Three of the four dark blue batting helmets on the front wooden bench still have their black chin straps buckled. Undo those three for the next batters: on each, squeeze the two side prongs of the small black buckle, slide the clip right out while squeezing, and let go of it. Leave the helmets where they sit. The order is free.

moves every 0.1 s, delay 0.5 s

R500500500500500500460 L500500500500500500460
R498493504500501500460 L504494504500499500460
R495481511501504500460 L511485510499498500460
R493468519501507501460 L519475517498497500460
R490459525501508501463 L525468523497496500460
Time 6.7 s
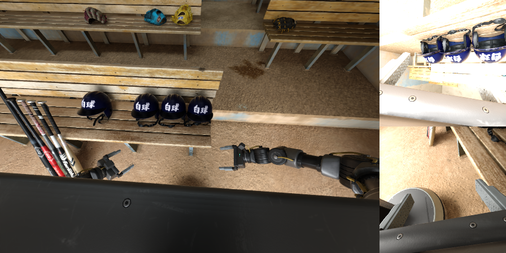C559 R542694309417554512518507598110e629608269 L407693310551554567428485567110e351599246 E504559

R489454528501509501500 L528464525497496500460
R488452529502510501500 L528462526497496500460
R489452529502510501500 L528462526497495500464
R489452529502510501500 L528462526497495500500
R489451529501510501500 L529462527497496499500
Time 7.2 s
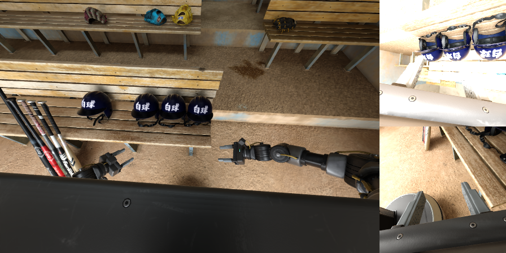C559 R539684315417553518525506597057e631606269 L413686315549555568425486565057e350596247 E504559

R489452528501510501500 L529462526497496500500
R488452529502510501500 L529462526497495500500
R488453528502510501500 L529463526497495500500
R489452529502509501500e495484522 L528463526497496500500
R489452529501509501500 L529463526497496499500
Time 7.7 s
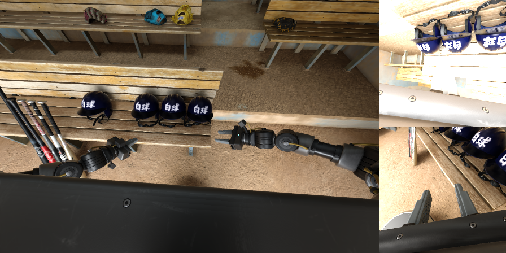C559 R533657331422552535543504590042e635597272 L429664330543559568420490559000e349593256 E504559

R490453529501510501500 L529463526497495499500
R489452528502510501500 L529463526497495500500
R490451528502510501500 L528462526496496500500
R490452528501510501500 L528463526496496500500e540463575
R490452529501510500500 L527463526496495501500
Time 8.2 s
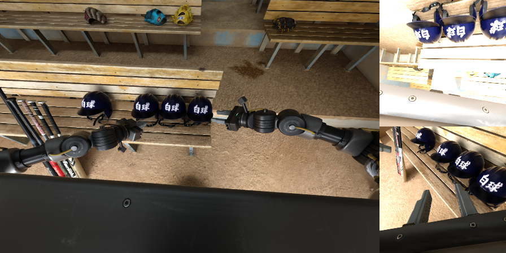C559 R528633344427549548556502583042e634591279 L443645340537563569415492552000e354594266 E504559

R489452528502510500500 L527463526496495501500e549449564
R489452527502510501500 L527464526496495501500e548438553
R490452527502510501500 L527464525496494500500e544430543
R491457524501509500500 L528463525496494500500e543429533
R492464520501507500500 L528462525496495500500e541432523
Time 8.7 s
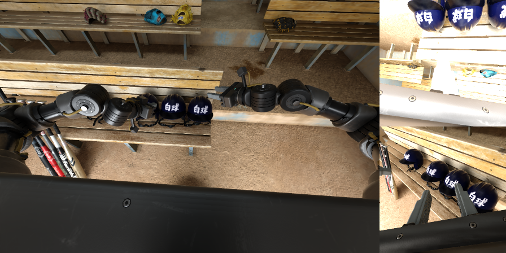C559 R523608358436547561570501571042e628581293 L459626353532565569411496546000e369586298 E504559

R495476513501505500500 L528461525497496500500e540434514
R498490505 L528462525497496500500e539443508
R500498501 L529461525497495500500e539456505
L530462525497495500500e540460502
L527466523497496500500e536467500
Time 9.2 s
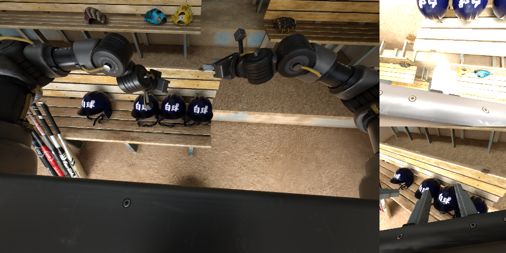C559 R517583373448544573582500558042e615562309 L474604368525570567407498537000e397548326 E504559

L521472519498497500500
L513482512499498500500
L505492505
hold
hold
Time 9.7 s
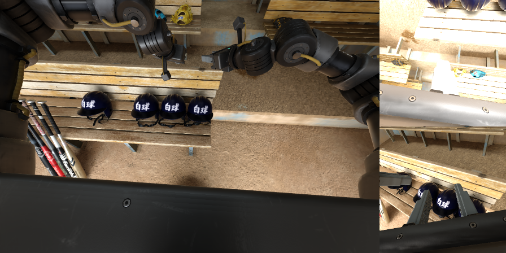C559 R516580375450544574583500556042e613560310 L488587380520573565404499530000e413527328 E504559

hold
hold
R500502500 L500502500
R500506500e501504499 L500506500e500505500
R500511500e501508500 L499510500e500510499
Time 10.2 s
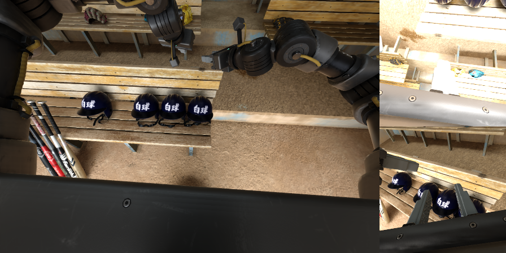C559 R516582376450544575583500556042e613561311 L492582386519574564404500528000e421522330 E504559

R500515500e501513500 L500515500e500515499
R500518500e500518500 L500518500e500519500
R500521500e501521499 L500521500e500521501
R500524499e501524499 L500524499e500522501
R500523500e501523499 L500523500e500522500
R500522500e500523500 L500522500e500522500
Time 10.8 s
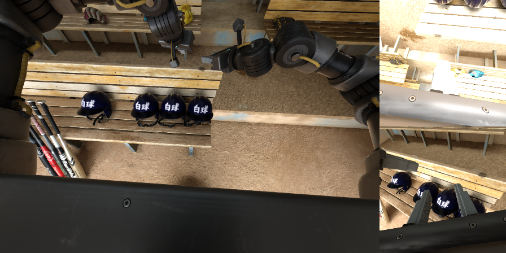C559 R516583375450544574583500556042e613562310 L492583385518574564404500527000e421524328 E504559

R500521500e500521500 L500521500e500521500
R500521499e500521500 L500520499e500521500
R500521499e500521500 L500521499e500521500
R500521500e500521500 L500521500e500521500
R500520500e500521500 L500520500e500521500
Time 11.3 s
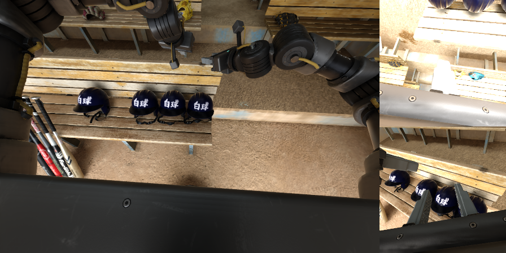C559 R516583378449544574582500557042e614562314 L492583388518574565404500527000e421524331 E504559

R500520500e500520500 L500520500e500520500
R500519500e500519500 L500519500e500519500
R500519500e500519500 L500519500e500519500
R500520500e500520500 L500519500e500520500
R500520500e500521500 L500520500e500521500
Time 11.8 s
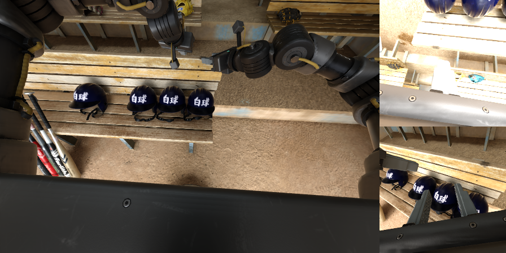C559 R520583379449544574582500557042e618561315 L496583388517574565404500526000e425523331 E504559

R500520500e500520500 L500520500e500521500
R500519500e500520500 L500520500e500520500
R500520499e500520500 L500520499e500520500
R500520499e500520500 L500520499e500520500
R500520500e500520500 L500519500e500520500
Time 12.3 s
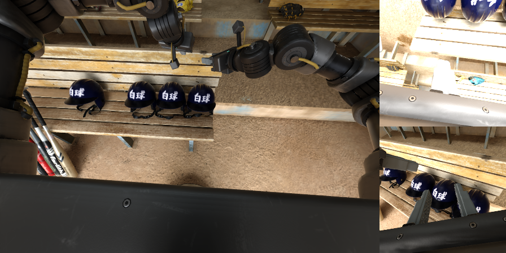C558 R518579377449544574582500557042e615557312 L494579387518574565404500527000e423519330 E504559

R500519500e500519500 L500519500e500519500
R499519500e500519500 L500519500e500519500
R499518500e500519500 L500519500e500518500
R500517500e500517500 L500517500e500517499
R500519500e501519500 L500519500e500520499
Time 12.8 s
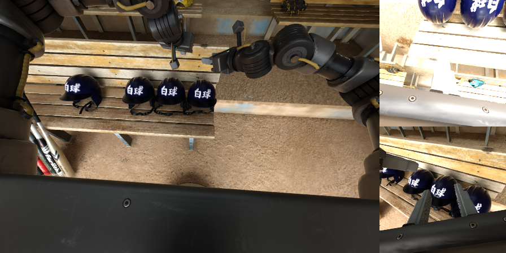C559 R519582377450544575583500556042e615562312 L495583387518574564404500528000e423523331 E504559

R500522499e501522500 L500522499e500523500
R500522500e500522500 L500522500e500522500
R500521500e500521500 L499520500e500520500
R500520500e500521500 L499520500e500520500
R500519500e500520500 L500520500e500520500
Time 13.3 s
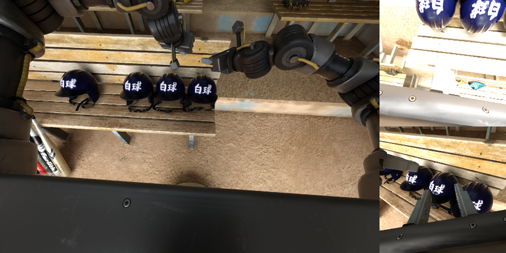C558 R516581378450544575583500556042e613559313 L493581389518574564404500528000e421520332 E504559

R500520500e500520500 L500521500e500521500
R500520500e500520500 L500520500e500520500
R500518500e500518500 L500517499e500519499
R500514500e500515501 L500513499e500516499
R500509499e500510501 L500509500e500511499
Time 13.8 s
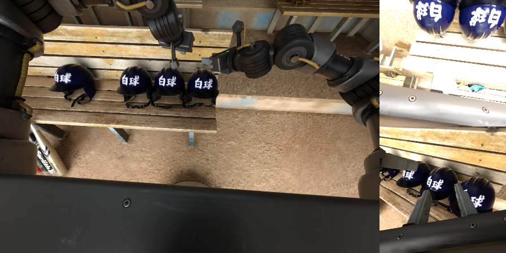C559 R518583380449544574582500557042e616561316 L494583390518574565404500527000e423523333 E504559

R500504499 L500505500
hold
hold
hold
hold
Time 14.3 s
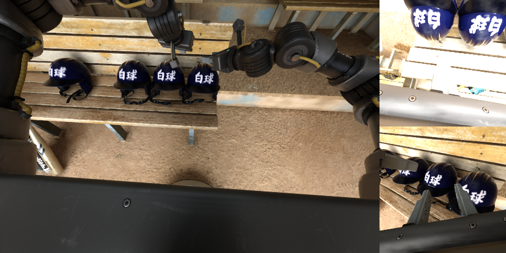C559 R518581378449544574582500557042e615560314 L493581387518574565404500527000e422522330 E504559

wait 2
R500502500e500503500 L500502500e500503500
R500506500e500506500 L500506500e500507500
R500510500e500510500 L500510500e500511500
R499514500e500514500 L500514500e500514500
R499518500e500518500 L500518500e500518500
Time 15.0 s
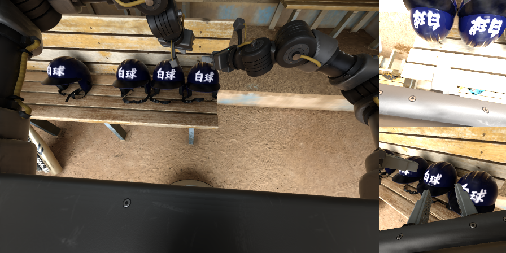C559 R521579377450544574583500556042e617558313 L496579387518574564404500527000e425519330 E504559

R500522500e500522500 L500522500e500521500
R500525500e501525499 L500525500e500524500
R500527500e501527499 L500527500e500525501
R500524500e501524499 L500524500e500523501
R500520500e501520499 L500520500e500520500
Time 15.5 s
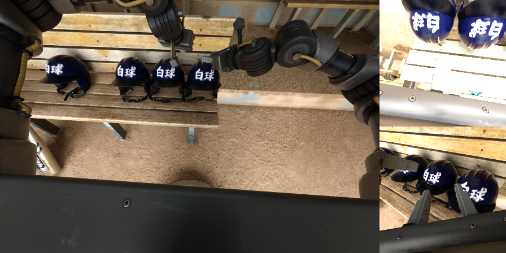C559 R516580380449544574582500557042e614558317 L491580389517574565403500526000e421520332 E504559

R500517500e501517500 L500517500e500518499
R500520500e500521500 L500520499e500520500
R500520500e500520500 L500520500e500520500
R500518500e500519500 L500518500e500519500
R500518499e501519500 L500518500e500519500
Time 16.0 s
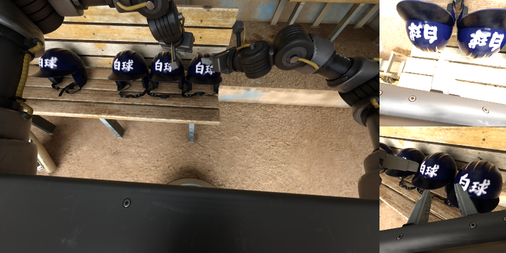C559 R516581379449544574582500557042e614559315 L492581388518574565404500527000e421521331 E504559

R500519499e501519500 L500519500e500519500
R500520500e500519500 L500520500e500519500
R500518500e500519500 L500518500e500519499
R500520500e500521500 L500519500e500520499
R500522500e500523500 L500522500e500522500
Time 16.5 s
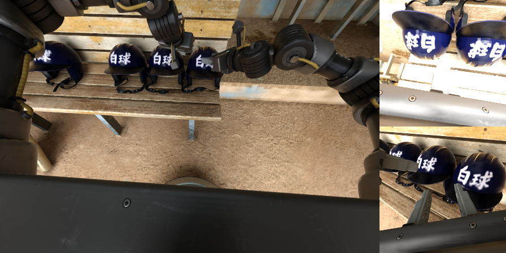C559 R520587377449544574583500556042e617565313 L496587387518574564404500527000e425526330 E504559

R500522500e500522500 L500523500e500522500
R500522500e500522500 L500523499e500523500
R500523500e500523500 L500523499e500523500
R500522500e500522500 L500522500e500522500
R500522500e500522500 L500521500e500522500
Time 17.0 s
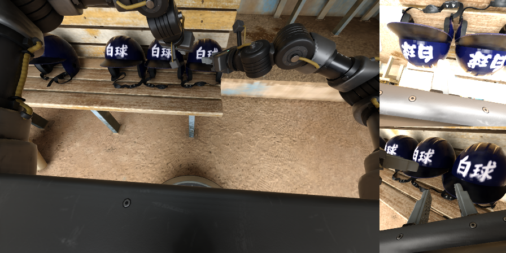C559 R520583379450544574583500556042e617563314 L496583389518574564404500528000e425524333 E504559

R500522500e500522500 L500521500e500522500
R500522500e500522500 L500522500e500523500
R500521500e500521500 L500522500e500522500
R500520499e500521500 L500521500e500521500
R500521500e500522500 L500521500e500521500
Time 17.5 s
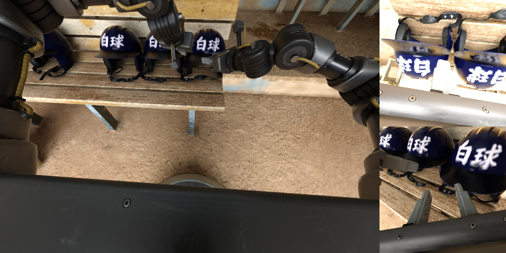C559 R515586375450544575583500556042e612565309 L491586385518574564404500528000e420527329 E504559

R500522500e500522500 L500521500e500522500
R500522500e500522500 L500522500e500522500
R500521500e500521500 L499521500e500522500
R500522500e500522500 L499522500e500522500
R500521500e500521500 L500520500e500521500
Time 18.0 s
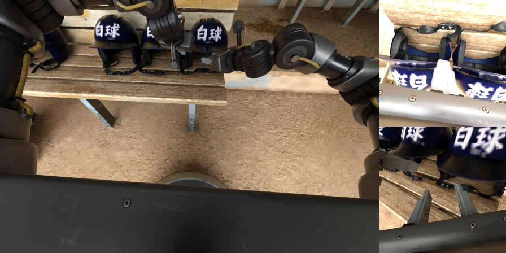C559 R515582378450544574583500556042e611562314 L490582388518574564404500527000e419523332 E504559

R500518500e500518500 L500518500e500519499
R500513500e500514501 L500513499e500515499
R500509499e500510501 L500509499e500511499
L500504500
R499501500
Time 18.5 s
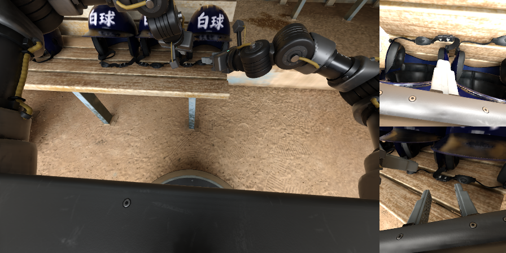C559 R517583378450544575583500556042e614562313 L493583388518574564404500528000e422524332 E504559

hold
hold
hold
hold
L503507510500497500500
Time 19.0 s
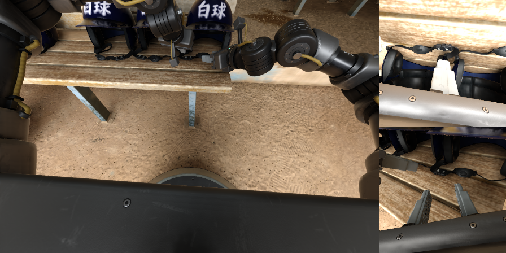C559 R515580379450544575583500556042e612558314 L491580389518574564404500528000e419520332 E504559

L507515522501495499500
L510523533502493499500
L511526538502492499500
L510525535502492500500
L507521528502494500500
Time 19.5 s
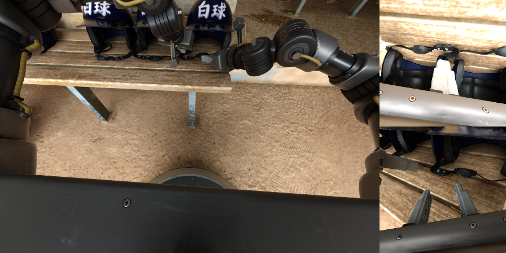C558 R515580379450544575583500556042e612558314 L491581390517574565404500526000e421521333 E504559

L503516520
L500513513501500500500
L501510506500504500500
L503507500500508499500
L504505494500514499500
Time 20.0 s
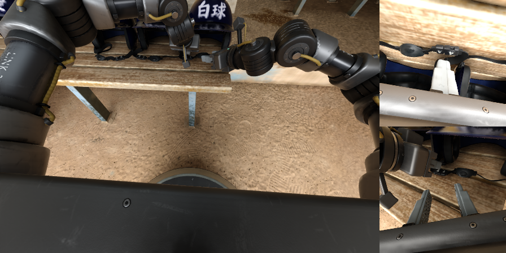C559 R515580379450544575583500556042e611558314 L496593407510573568401500514000e434531336 E504559

L505504489499518500500
L506504485499519501500
L506504485499519501500
L506504485498519501500
L506504485498519501500
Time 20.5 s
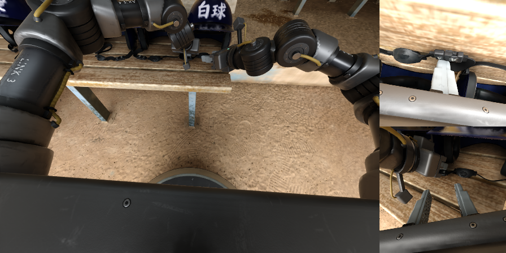C559 R518577376450544575583500556042e615555311 L501593407517572568403501524000e434531334 E504559

R500500500 L505503486498517500500e485499498
L503503489498513500500
L502503493499508500500
hold
hold
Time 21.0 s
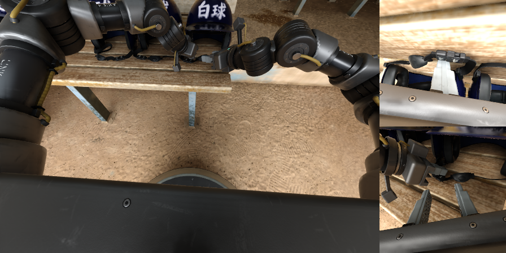C559 R518577376450544575583500556042e615555311 L504594401537572558416500554000e423532334 E504559

L499498498
L499492498500501501500
L495487495504505502500
L492485492507509504500
L487486489509512505500
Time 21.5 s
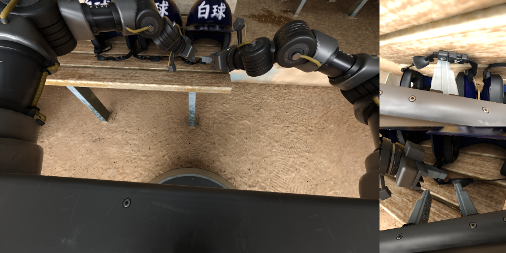C559 R518577376450544575583500556042e615555311 L505594398545572553423500564000e420532333 E504559

L487486488510513506500
L485488487510514507500
R498501502 L486487487511514507500
R488507513 L486488487511514507500
R476514526 L487489489510514507500
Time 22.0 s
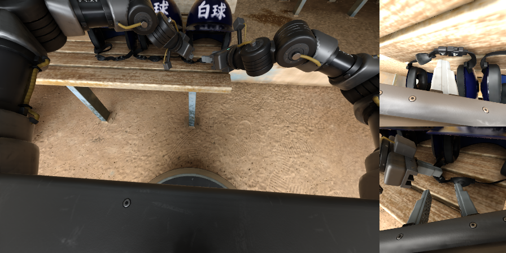C559 R518577376450544575583500556042e615555311 L502589396546570554429493570000e416529332 E504559

R470518533 L490493493511514505500
R471516532500500501500 L495496496512513503500
R482510520 L498498498513513502500
R493504508 L499497499513514502500
L499497499513513502500e487507495
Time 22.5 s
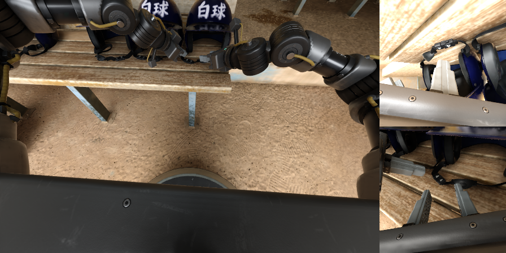C559 R514580382450544575583500556042e610558314 L494581389552565555453468582000e402523327 E504559

L499498499513513502500
L499498498513514502500
L498498499513514502500
L498498499513514502500
L498498499513513502500
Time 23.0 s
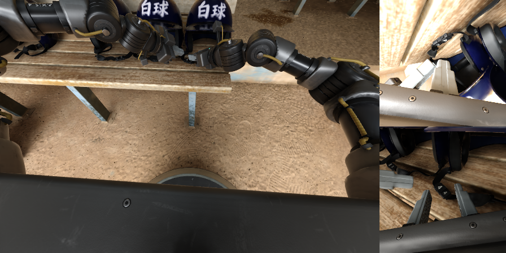C559 R506584390450544575583500556042e601562317 L492580388562555555475447581000e393527324 E504559

L498498498513513502500
L499499498512513502500
L499499498510512502500
L499499498508509501500
L499499499505505500500
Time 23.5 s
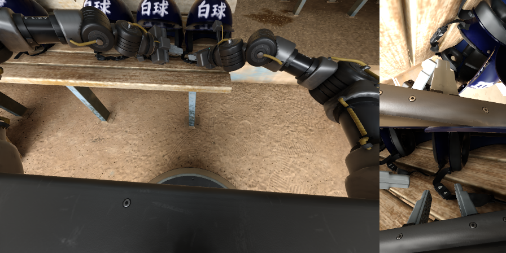C558 R502587393449544574583500556042e598565320 L488582390573546550496429570000e384535323 E504559

hold
hold
hold
R496507506
R491515513
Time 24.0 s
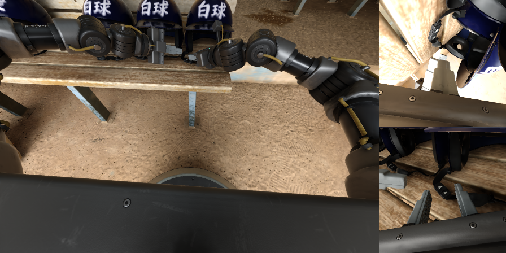C558 R502587393449544574583500556042e598565321 L487581389580540544509419557000e382537322 E504559

R490519514
R492516511
R495513506
R496510502
R497506498
R497502496
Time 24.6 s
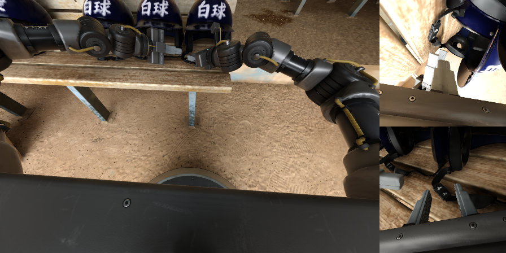C558 R500591396449544574583500556042e594568321 L487581389581540544509418557000e381538322 E504559

R497501495
R497500496
R498500497
hold
hold
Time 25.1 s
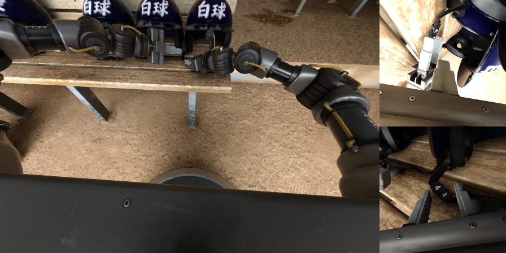C558 R497597398449544574583500556042e592571321 L487581389581540544509418557000e382538322 E504559

hold
R500500500500500500460
R500500500500500500460
R500500500500500500460
hold
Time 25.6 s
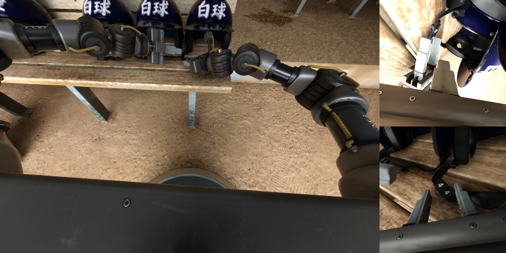C558 R496597397449544574583500556042e592571321 L487581389581540544509418557000e382538322 E504559

R500500499500500500472
R500500500
hold
hold
hold
R500500500500500500520
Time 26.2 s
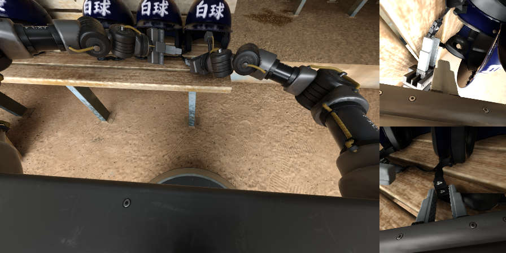C558 R496597397449544574583500556022e592571321 L487581389581540544509418557000e382538322 E504559

hold
hold
hold
hold
hold
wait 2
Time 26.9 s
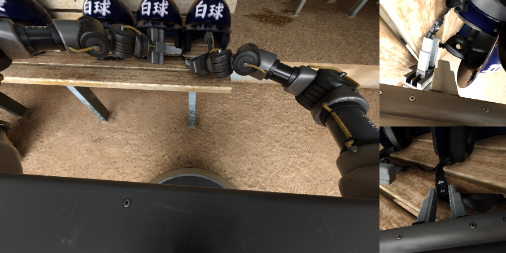C558 R496597397449544574583500556022e592571321 L487581389581540544509418557000e382538322 E504559

hold
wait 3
R501500502500497500500
R501499504500495500500
R499499502500496500500
R497499499
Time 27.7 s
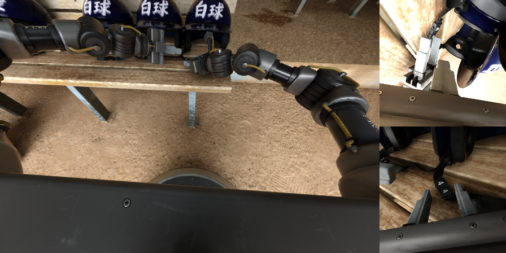C558 R496597397450544574583500556042e592571321 L487581389581540544509418557000e382538322 E504559

R497500498
hold
hold
hold
R500500500500500500460
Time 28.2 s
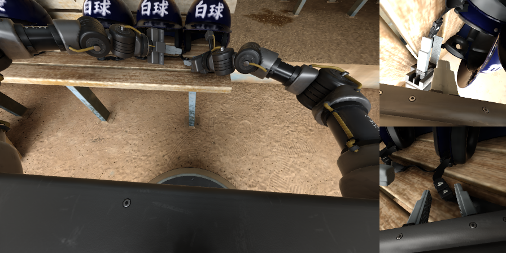C558 R496597398446544572580500560042e592570321 L487581389581540544509418557000e382538322 E504559

R500500500500500500460
R500500499500500500460
hold
hold
hold
hold
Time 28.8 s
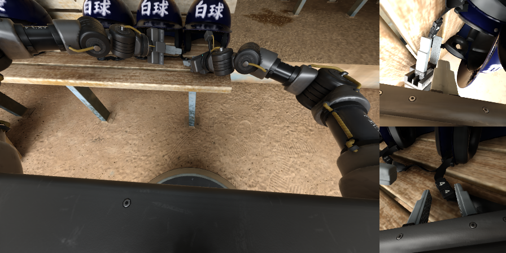C558 R496597397446544572580500560032e592571321 L487581389581540544509418557000e382538322 E504559

hold
R500500501500500500520
hold
R500500500
hold
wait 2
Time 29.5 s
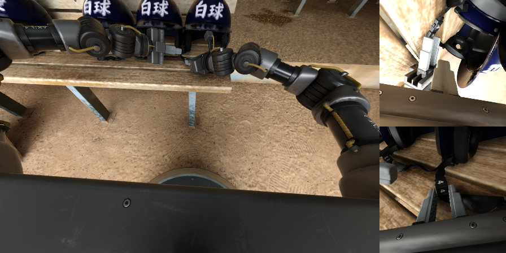C558 R496597397446544572580500560026e592571321 L487581389581540544509418557000e382538322 E504559

R500500502500503500500
R500500504500505500500
R498500502500504500500
R497499498
hold
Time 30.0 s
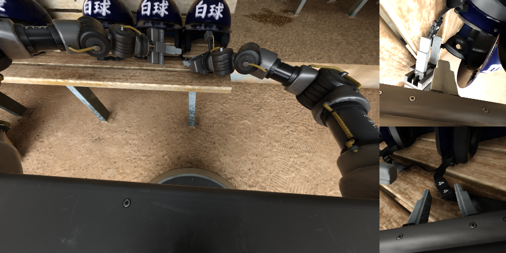C558 R496597397446544572580500560042e592571321 L487581389581540544509418557000e382538322 E504559

hold
hold
R500500500500500500460
R500500500500500500460
R500500500500500500462
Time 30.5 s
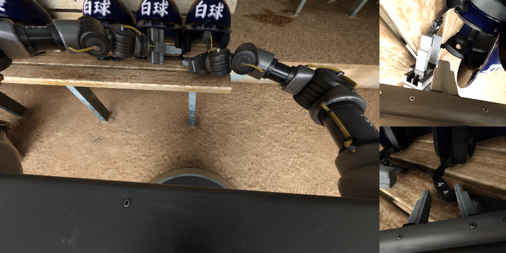C558 R495597397449544574583500556042e590571322 L487581389581540544509418557000e382538322 E504559

hold
hold
hold
hold
hold
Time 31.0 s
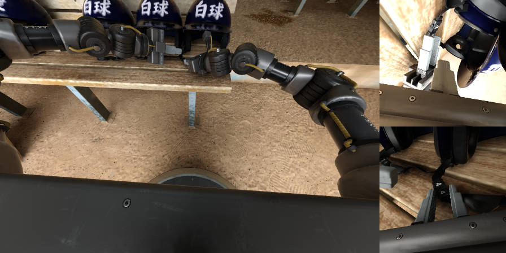C558 R495597397450544574583500556022e590571322 L487581389581540544509418557000e382538322 E504559

R499500500500500500510
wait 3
R500500500500498500500
R500500501500494500500
R501500502500490500500
R501500502500488500500
R501500501500490500500
